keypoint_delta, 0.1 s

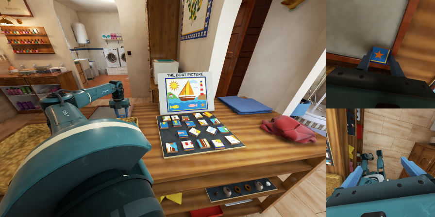R 392 39 -92, 0 100 0, 55 0 -84, 110. L -273 408 611, 0 100 0, 100 0 9, 49. Base. Head 57 30. Camera 437, 0 50 87, 100 0 0

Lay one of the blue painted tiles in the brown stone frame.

R500500500 L501500499515500501485500499 B500500500
